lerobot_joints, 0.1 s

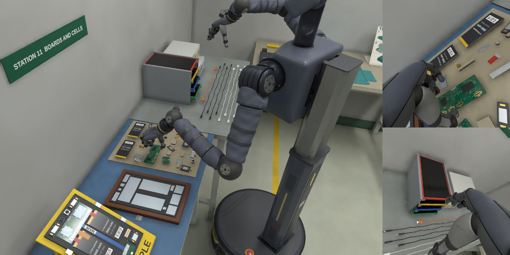R joints 109 27 -85 110 -106 93 -98, 504 -38 428, 0 0 -100, 100 0 0, 96, tips 15 -12 123, 21 106 124, 4 106 125, -13 107 122, -28 104 102. L joints -14 25 16 116 10 -75 32, 413 440 60, -1 0 -100, -82 -57 1, 39, tips 16 -9 118, 15 -83 114, 6 -44 74, -10 -40 66, -21 -39 60. Torso joints 738. Base. Camera -428 1019 957, 57 -55 -61, -67 -74 5
{"right_j1.pos": 109.0, "right_j2.pos": 27.0, "right_j3.pos": -84.6, "right_j4.pos": 110.2, "right_j5.pos": -106.0, "right_j6.pos": 92.8, "right_j7.pos": -97.9, "right_grip.pos": 100, "right_thumb_x.pos": 14.9, "right_thumb_y.pos": -12.0, "right_thumb_z.pos": 123.1, "right_index_x.pos": 21.1, "right_index_y.pos": 105.6, "right_index_z.pos": 124.2, "right_middle_x.pos": 3.9, "right_middle_y.pos": 106.3, "right_middle_z.pos": 125.3, "right_ring_x.pos": -12.6, "right_ring_y.pos": 106.7, "right_ring_z.pos": 121.6, "right_little_x.pos": -28.2, "right_little_y.pos": 104.4, "right_little_z.pos": 102.2, "left_j1.pos": -13.9, "left_j2.pos": 25.3, "left_j3.pos": 16.2, "left_j4.pos": 115.8, "left_j5.pos": 9.8, "left_j6.pos": -74.9, "left_j7.pos": 32.0, "left_grip.pos": 41, "left_thumb_x.pos": 15.5, "left_thumb_y.pos": -8.9, "left_thumb_z.pos": 118.1, "left_index_x.pos": 15.4, "left_index_y.pos": -82.5, "left_index_z.pos": 114.2, "left_middle_x.pos": 6.0, "left_middle_y.pos": -43.9, "left_middle_z.pos": 74.4, "left_ring_x.pos": -9.7, "left_ring_y.pos": -40.3, "left_ring_z.pos": 66.4, "left_little_x.pos": -21.5, "left_little_y.pos": -38.8, "left_little_z.pos": 59.8, "t1.pos": 738.1, "forward.pos": 0.0, "left.pos": 0.0, "turn_left.pos": 0.0}

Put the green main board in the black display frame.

{"right_j1.pos": 109.0, "right_j2.pos": 27.0, "right_j3.pos": -84.6, "right_j4.pos": 110.2, "right_j5.pos": -106.0, "right_j6.pos": 92.8, "right_j7.pos": -97.9, "right_grip.pos": 100, "right_thumb_x.pos": 14.9, "right_thumb_y.pos": -12.0, "right_thumb_z.pos": 123.1, "right_index_x.pos": 21.1, "right_index_y.pos": 105.6, "right_index_z.pos": 124.3, "right_middle_x.pos": 3.9, "right_middle_y.pos": 106.3, "right_middle_z.pos": 125.3, "right_ring_x.pos": -12.6, "right_ring_y.pos": 106.7, "right_ring_z.pos": 121.6, "right_little_x.pos": -28.2, "right_little_y.pos": 104.3, "right_little_z.pos": 102.2, "left_j1.pos": -14.1, "left_j2.pos": 24.5, "left_j3.pos": 15.4, "left_j4.pos": 113.0, "left_j5.pos": 9.0, "left_j6.pos": -72.2, "left_j7.pos": 31.9, "left_grip.pos": 36, "left_thumb_x.pos": 15.5, "left_thumb_y.pos": -14.2, "left_thumb_z.pos": 117.2, "left_index_x.pos": 15.4, "left_index_y.pos": -78.0, "left_index_z.pos": 113.7, "left_middle_x.pos": 6.0, "left_middle_y.pos": -43.9, "left_middle_z.pos": 73.3, "left_ring_x.pos": -9.7, "left_ring_y.pos": -40.3, "left_ring_z.pos": 65.3, "left_little_x.pos": -21.4, "left_little_y.pos": -39.3, "left_little_z.pos": 58.8, "t1.pos": 738.1, "forward.pos": 0.0, "left.pos": 0.0, "turn_left.pos": 0.0}
